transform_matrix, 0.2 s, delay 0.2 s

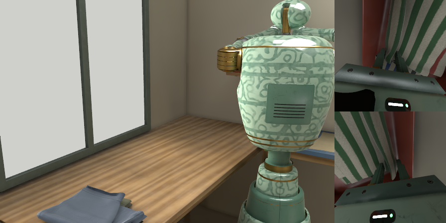R 599 -176 420, 35 -14 -93, 86 -35 37, 35. L 645 -43 421, 34 -14 -93, -86 36 -36, 29. Base. Camera -1584 260 685, 96 15 -25, 16 -99 -1
right matrix: 0.381 0.857 0.347 0.599 0.925 -0.355 -0.139 -0.176 0.004 0.374 -0.928 0.420; gripper: 0.035
left matrix: -0.386 -0.859 0.336 0.645 -0.923 0.359 -0.140 -0.043 0.000 -0.365 -0.931 0.421; gripper: 0.029
base: 0.000 0.000 0.000

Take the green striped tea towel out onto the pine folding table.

right matrix: 0.381 0.857 0.347 0.599 0.925 -0.355 -0.139 -0.175 0.004 0.374 -0.927 0.420; gripper: 0.019
left matrix: -0.385 -0.859 0.337 0.645 -0.923 0.359 -0.141 -0.044 0.000 -0.365 -0.931 0.420; gripper: 0.019
